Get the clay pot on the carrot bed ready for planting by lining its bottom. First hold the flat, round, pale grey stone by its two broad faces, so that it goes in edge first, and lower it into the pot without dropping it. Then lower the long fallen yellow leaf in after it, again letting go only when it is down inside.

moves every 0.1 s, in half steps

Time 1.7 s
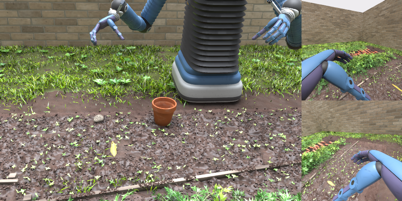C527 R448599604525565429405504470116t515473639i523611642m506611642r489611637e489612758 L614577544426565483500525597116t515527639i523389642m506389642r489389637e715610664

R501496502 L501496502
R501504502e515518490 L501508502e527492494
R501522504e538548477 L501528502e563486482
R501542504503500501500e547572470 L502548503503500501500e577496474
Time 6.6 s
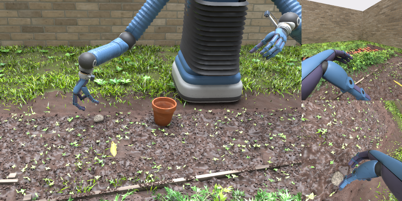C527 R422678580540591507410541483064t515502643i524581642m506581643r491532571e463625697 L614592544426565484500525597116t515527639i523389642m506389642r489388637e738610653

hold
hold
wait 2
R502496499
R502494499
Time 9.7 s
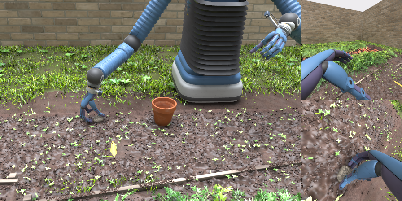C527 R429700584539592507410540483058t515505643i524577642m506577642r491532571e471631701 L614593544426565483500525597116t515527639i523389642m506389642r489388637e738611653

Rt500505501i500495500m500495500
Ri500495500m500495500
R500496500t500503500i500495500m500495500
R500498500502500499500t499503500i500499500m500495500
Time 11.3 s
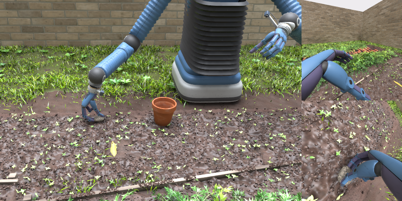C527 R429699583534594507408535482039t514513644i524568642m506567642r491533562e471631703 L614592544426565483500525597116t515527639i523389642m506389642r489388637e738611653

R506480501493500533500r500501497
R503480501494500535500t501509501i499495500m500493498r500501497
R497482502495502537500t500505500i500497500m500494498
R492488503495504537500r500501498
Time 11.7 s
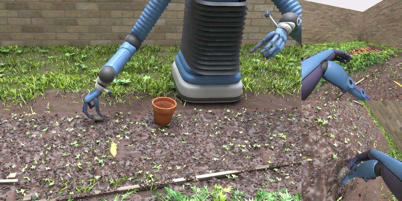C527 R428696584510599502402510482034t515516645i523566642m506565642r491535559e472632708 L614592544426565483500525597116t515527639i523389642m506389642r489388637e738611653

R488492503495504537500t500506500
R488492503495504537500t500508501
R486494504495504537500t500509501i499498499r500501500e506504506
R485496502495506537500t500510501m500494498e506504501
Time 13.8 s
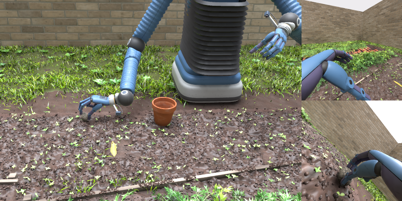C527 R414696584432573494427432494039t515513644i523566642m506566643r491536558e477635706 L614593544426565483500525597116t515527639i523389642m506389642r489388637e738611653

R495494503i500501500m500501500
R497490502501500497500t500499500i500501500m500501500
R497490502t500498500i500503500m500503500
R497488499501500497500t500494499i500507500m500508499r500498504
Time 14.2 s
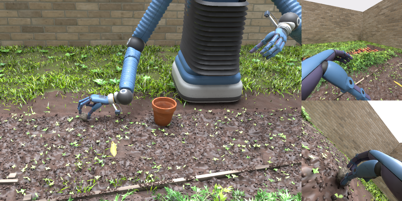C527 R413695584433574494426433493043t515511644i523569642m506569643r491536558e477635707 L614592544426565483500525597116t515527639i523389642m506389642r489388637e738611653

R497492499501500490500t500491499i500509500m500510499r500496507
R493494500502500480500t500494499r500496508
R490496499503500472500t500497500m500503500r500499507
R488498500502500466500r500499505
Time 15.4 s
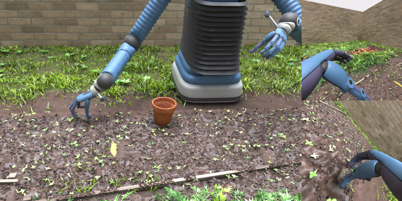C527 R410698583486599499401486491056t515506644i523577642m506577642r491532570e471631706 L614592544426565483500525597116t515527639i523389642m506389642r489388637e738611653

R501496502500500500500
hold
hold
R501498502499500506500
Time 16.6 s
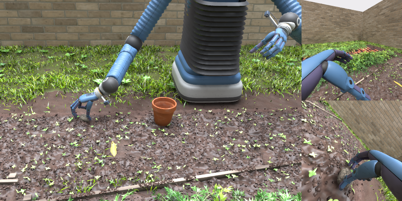C527 R410699584471596497405471491060t514502643i523577642m506577642r491532570e473632707 L614592544426565483500525597116t515527639i523389642m506389642r489388637e738611653

hold
Rt501505501
hold
Rt501506501
R498498501500500496500t501507501
R500494500500500486500
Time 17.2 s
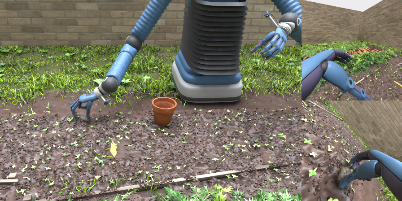C527 R410700584475597498404474491058t515504643i523577642m506577642r491532570e473632707 L614593544426565483500525597116t515527639i523389642m506389642r489388637e738611653

R498490501501500476500t501507501
R493488500502502470500
R493490500503500472500t500502500e483488485
R494494499502500477500t500504501i500498500m500498500e485490488
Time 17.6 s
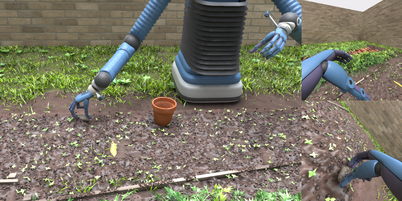C527 R410699584494600500401494491054t515508644i523577642m506577642r491532570e471631706 L614592544426565483500525597116t515527639i523389642m506389642r489388637e738611653

R498496501500500486500t500506501i500497499m500497499r500500497
R501498502501500490500i500497500r500500496
R503496501500500493500t500506501i500497500m500497500
R504496500t500506501i500497500m500497500r500501497
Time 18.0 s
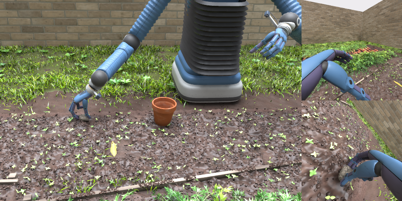C527 R411699584501600500400501491046t515512645i523573642m506574641r491532566e470630705 L614592544426565483500525597116t515527639i523389642m506389642r489388637e738611653

R504496500501500497500i500497500m500497500r500501497
R503494501t500505500m500497500r500501498
R503494501t500505500i500498500
Rt500506500i500496499m500497499
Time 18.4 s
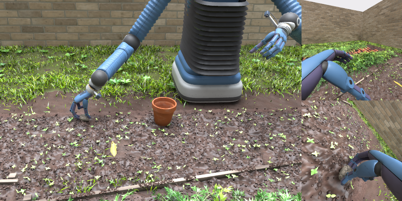C527 R412699584502600500400502491041t515515645i524571642m506571642r491533564e470630705 L614592544426565483500525597116t515527639i523389642m506389642r489388637e738611653

R504496500t500508501i500495499m500495499r500501499
R506494501t500509501i499494499r500501498
Rt500510501i499494499m500495499r500501498
Rt500510500i499494499m500495499r500501498
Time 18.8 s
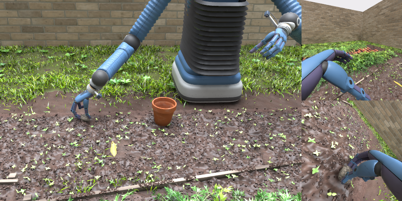C527 R412699584502600500400502491036t515518645i523569642m507569641r491534562e470631705 L614592544426565483500525597116t515527639i523389642m506389642r489388637e738611653

Rt500511500m500494499r500501498
Rt501513500i500493499m500493498r500501498
Rt501510500i500494499m500495498r500501498
Rm499495499r500501498
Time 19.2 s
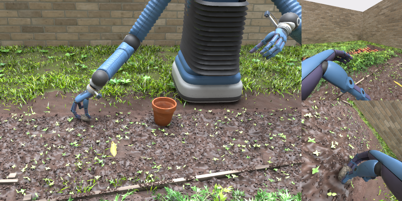C527 R412699584502600500400502491036t515518644i524568642m507568641r491535559e470631705 L614592544426565483500525597116t515527639i523389642m506389642r489388637e738611653

Ri499495499
Rr500500499
hold
hold
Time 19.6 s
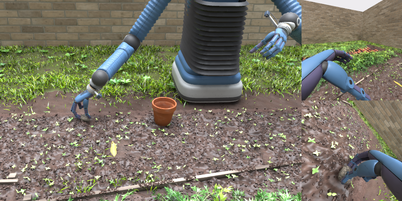C527 R412699584502600500400502491037t515517644i523569642m506569642r491536558e470631705 L614592544426565483500525597116t515527639i523389642m506389642r489388637e738611653

R503494501499500510500
R506494501498500520500
R508494502497500528500
R507492500496500535500
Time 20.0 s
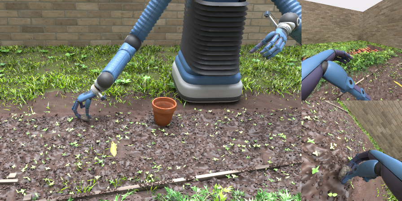C527 R413698584487599499401487492035t515519644i523568642m506568642r491536558e472632707 L614592544426565483500525597116t515527639i523389642m506389642r489388637e738611653

R509492499496500538500t499511501i500494498m500494498
R510494501496500538500t499512501i500494498m500494498e512508504
R510498501496500538500t499514501i499493498m500493497
R507498500498500537500t500515500
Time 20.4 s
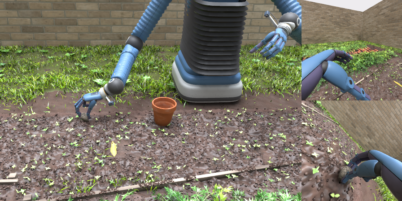C527 R413697584460592496409460492035t514518645i523567642m506568642r491536558e475633709 L614592544426565483500525597116t515527639i523389642m506389642r489388637e738611653

R507500500498500537500
R504504500498500537500
R504504500497500533500
R503504501497500525500
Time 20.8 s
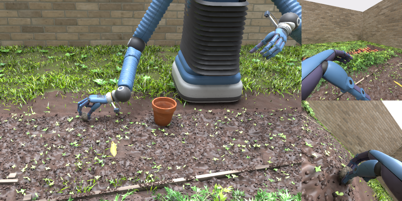C527 R414697584440580495421440493036t514518644i523568642m506568642r491536558e478635707 L614592544426565483500525597116t515527639i523389642m506389642r489388637e738611653

R498504501498500515500
hold
R494502502499500503500
Rt502516501
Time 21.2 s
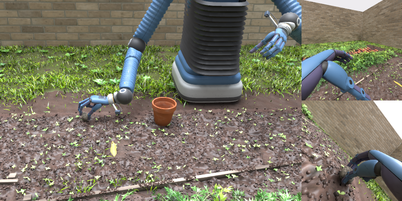C527 R414697583437577494423436493036t513518644i523568642m506569642r491536558e479636707 L614592544426565483500525597116t515527639i523389642m506389642r489388637e738611653

hold
R492500503t501508501i500496499m500496499
R492496505t500501500i500501500m500500501
R489494505t499500500m500501500
R488494503t499500500i500502500m500502500
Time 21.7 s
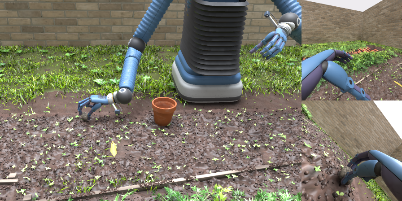C527 R413697584436577494423436493038t514516644i523569642m506569642r491536558e478635707 L614593544426565483500525597116t515527639i523389642m506389642r489388637e738611653

R489494502501500497500
R487494501500500493500t500501500
R487496501501500487500t500498500i500504500m500504500e489492498
R484500501502500477500t500493499i500506500m500506500r500498505e486492497
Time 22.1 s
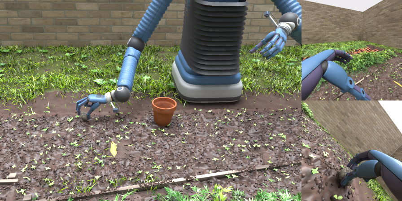C527 R412697584441580494420440493043t514513644i523570642m506571642r491536558e477634708 L614592544426565483500525597116t515527639i523389642m506389642r489388637e738611653

R481500500503502472500t500496500i500502500m500503500e488492496
R484500501504502469500i500499500m500499500r500498504
R492498498502500473500t501500500i500496500m500496500r500498509
R497500499500500478500i501500500m500501500
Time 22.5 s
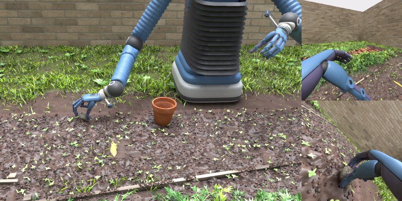C527 R410698584459591496409458492050t514508644i523572642m506573642r491533565e474633707 L614592544426565483500525597116t515527639i523389642m506389642r489388637e738611653

R498500501501500483500t501505501i500499500m500499500r500499505
R500500500500500486500t501508501i500498499m500498499r500500498
R503498501501500487500t501509501i499496499m500496499r500500496
R503498501501500490500t500509501i500495499m500496499r500500496
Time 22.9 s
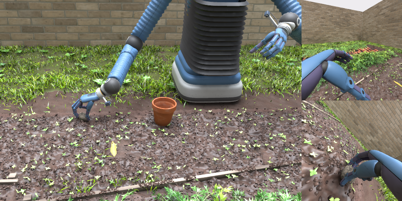C527 R411699584469595497405469492044t515512644i524571642m506572641r491532568e474633707 L614592544426565483500525597116t515527639i523389642m506389642r489388637e738611653

R503498501500500493500t500509501i500494499m500496499r500501496
R503500501501500494500t500510501i499493499m500495499r500501496
R503498501501500494500t501512501m500495499
R504496502t501513501i499493499m500494499r500501497
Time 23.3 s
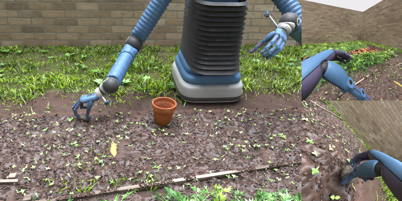C527 R412700584474597498404474492042t514513644i523570642m506570641r491533563e474633707 L614592544426565483500525597116t515527639i523389642m506389642r489388637e738611653

R504496502499500498500t501514501r500501497
Rt501516501i499492498m500493498r500501497
hold
Rt501516501i499491498m500492498r500502498
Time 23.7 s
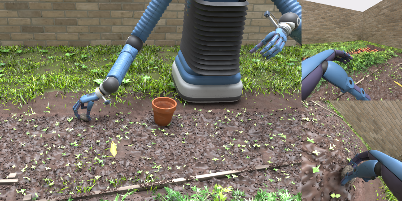C527 R412700584475597498404475492041t514514644i523569642m506570641r491534559e474633707 L614592544426565483500525597116t515527639i523389642m506389642r489388637e738611653

hold
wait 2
Lr500510501
Lr499546493
Li501500500r500570467
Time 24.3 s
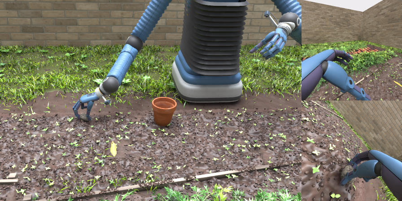C527 R412700584475597498404475492041t514514644i524569642m506569642r491536558e474633707 L614592544426565483500525597116t515527639i523389642m506389642r489406638e738611653

Lr502564441
Lr502533447
Lr502509471
hold
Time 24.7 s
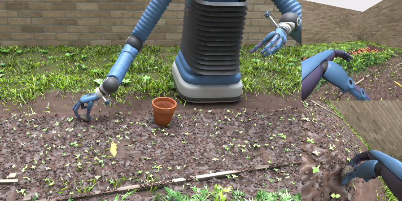C527 R412700584475597498404475492041t514514644i524569642m506569642r491536558e474633707 L614592544426565483500525597116t515527639i524389642m506389642r491469577e738611653

Lr500499494
R500492500 L494498502502500499500t500497501i500504500m500503500r500499495
R500488500 L479500501503502498500t500494502i500507500m500507500
R503480501 L457504504505504497500t500491502i500509500m500510500
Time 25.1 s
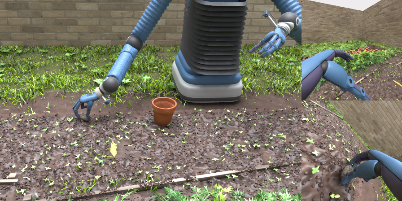C527 R412700584475597498404475492041t514514644i524569642m506569642r491536558e474633707 L612593544426566484501524597116t515525639i524393642m506392642r491468571e737611651

R504470502 L435510506506506494500t500489502i500510500m500511500
R506460501498500501500e490494506 L417514508507506493500t500490503i500511500m500511500
R508450502496500500500 L410516508508506490500t500490502i500511500m500511500
R515438502489498502500 L408516509510508489500t500489500i500511500m500511500
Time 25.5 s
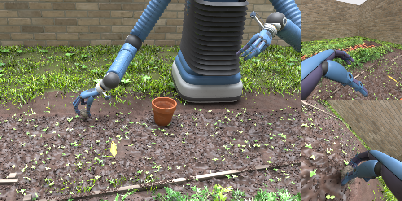C527 R413692584475597496404474492041t514514644i524569642m506569642r491536558e473632710 L595597546429570491506519598090t515511644i524407642m506407642r491468571e725613643

R524428501483498504500 L408516509511508491500t500489499i500510500m500511500
R536424501480498506500e508502535 L408518509511506491500i500510500m500510500e423506457
R545426500478498507500e511504536 L408518509508506490500i500511500m500510500e419506459
R554430499477498505500 L408518509508508490500t500497498i500511500m500511500e422502459
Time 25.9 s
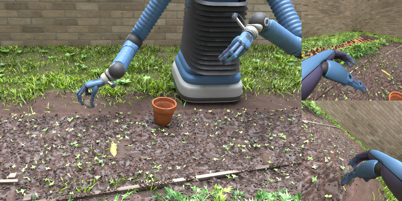C527 R420678583471594482405470494040t514514644i524569642m506569642r491536558e474632718 L576601548434575500513510599068t515504645i524420642m506420642r491468571e709613633

R563436498477498505500 L409518510509508492500t500495498i500505500m500505500
R569440496475496506500 L409518510511506491500t500495500i500504500m500504500
R572448497475496506500e538516526 L410520512510506489500t500493501e435476454
R573454496477498505500e537516521 L409520513508508490500e458444434
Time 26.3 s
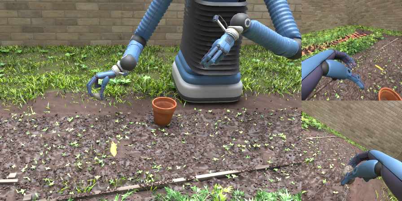C527 R434666582468588466406466498040t514514644i524569642m506569642r491536558e481635725 L556607551440579510518502598054t515497643i524427642m506427642r491468571e694611624

R578456496477498505500e541518516 L412522511509508492500t500495501e459436431
R582460495477498505500e547518518 L412524511509506492500t500495500e438460452
R582466495475498506500e548520517 L411526514509506492500t500499500i500501500e420484471
R582468495475496506500e549518514 L411522516509508492500t500495501i499504499m500504499r500500498e412490478
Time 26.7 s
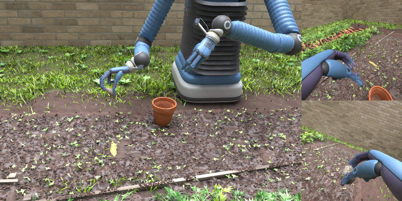C527 R451657580466580451408462503040t514514644i524569642m506569642r491536558e490639729 L537613554446582518524494597048t515491644i524428642m506428642r491468571e682601613

R582470495475496506500e549518514 L412526518511508491500t500499500i499500500m501500500r500501500e411492483
R583470492475496506500e551516510 L412528518508506490500i500499500e410490489
R584474494477498505500e552516507 L413528520508506490500r500500501e411484488
R584474494477498505500e551516506 L415530523509506492500e427456471
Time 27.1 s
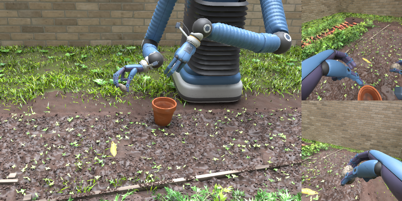C527 R468651578464569437409459508040t514514644i524569642m506569642r491536558e501642731 L519620558453584527528485595046t515490644i523428642m507428642r491469571e663599609

R586478493475498506500e549514507 L418536524509506492500e438428454
R586480493475496506500e548512505 L423536525508508490500e440412450
R581482493477496505500e545512504 L428536529508508490500e434412456
R568486495482498505500e523506499 L441534526507504493500e442424468
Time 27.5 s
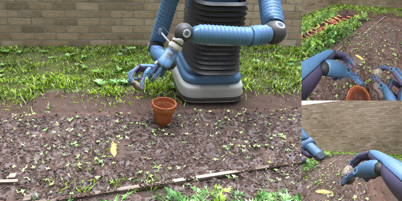C527 R486647576462556426411457513040t514514644i524569642m506569642r491536558e512645733 L502629564461585536532476592046t515490644i524428642m507428642r491469571e650582599

R547488496486498504500e498500494 L460524519505502497500e454452484
R527490497t502516501i499492498r500500499e492498495 L479512511503502498500
R513494501497500499500e499502498
hold
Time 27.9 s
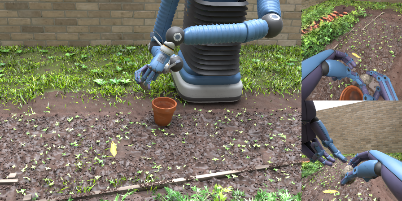C527 R493646575462550422411457516040t515514644i524569642m506569642r491536557e512645732 L496633567464585539533473590046t515489644i524428642m507428642r491469571e644575597

R500496500
hold
hold
hold
L501494502
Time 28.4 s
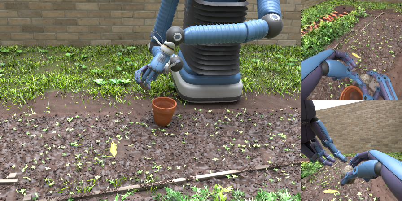C527 R493646575462550422411457516040t515514644i524569642m506569642r491536557e512645732 L496633567464585539533473590046t515489644i524428642m507428642r491469571e644575597

L504492502
hold
hold
hold
L497504507
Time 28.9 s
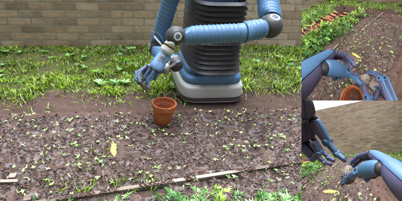C527 R493646575462550422411457516040t515514644i524569642m506569642r491536557e512645732 L496632567464585539533473590046t515489644i524428642m507428642r491469571e644575597

L494512513
L490522518
L491524520
L491522520
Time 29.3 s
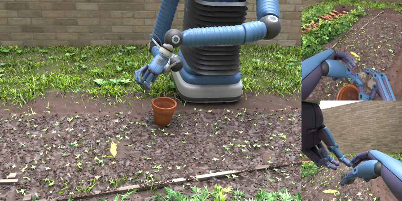C527 R493646575462550422411457516040t515514644i524569642m506569642r491536557e512646732 L495637570464585539533473590046t515489644i524428642m507428642r491469571e643578599

L493518519
L495516518
L495516515
L495514515
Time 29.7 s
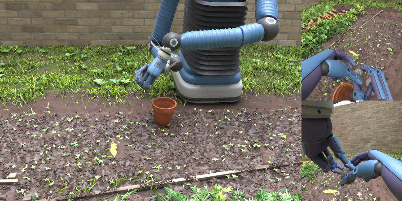C527 R493646575462550422411457516040t515514644i524569642m506569642r491536557e512646732 L493642574464585539533473590046t515489644i524428642m507428642r491469571e642580600

L495512515t500498500i500501500m499502500
L498506511t500495500i500505500m499505500
L499502506m500505500
Lt499495500i500505500m500505500
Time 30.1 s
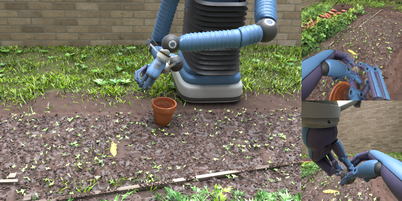C527 R493646575462550422411457516040t515514644i524569642m506569642r491536557e512645732 L492644576464585539533473590038t515485644i524432642m506431642r491469571e641582601

Lt499495500i500505500m500499500
Lt500495500i500505500m500499500
Lt500495500i500505500
Ri499493499m500493497 Lt500495500i500505500
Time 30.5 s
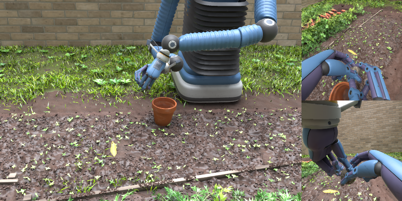C527 R493646575462550422411457516040t515514644i524569642m506569642r491536557e512645732 L492644576464585539533473590029t515479644i524438642m506431642r491469571e641582601

Lt500495500i500505500
Lt500499500i500501500m500501500
Lt500496500i499502499m500503499r500500499
Lt501491500i499504498m500505498r500500496
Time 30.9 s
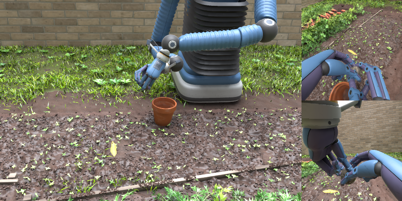C527 R493646575462550422411457516040t515514644i524569642m506569641r491536557e512646732 L492644576464585539533473590026t515477644i524440642m506431642r491469570e641582601

Lt501487500i499506498m500506498
Lr500500496
Lt501487500i499507498m500507498r500499496
Lt501487500
